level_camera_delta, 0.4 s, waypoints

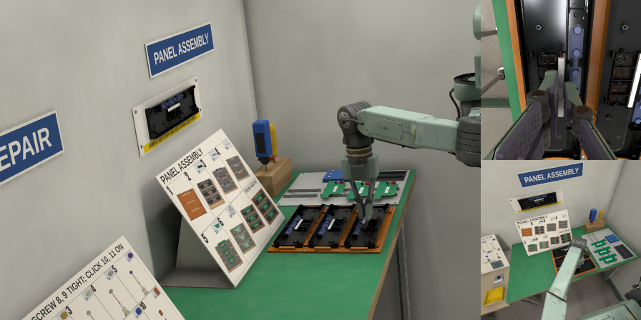R 232 651 1732, 1 100 0, -95 1 32, 5. Base. Camera 694, -3 27 96, 99 13 0

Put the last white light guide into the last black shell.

R499513499500500499497 B500500500
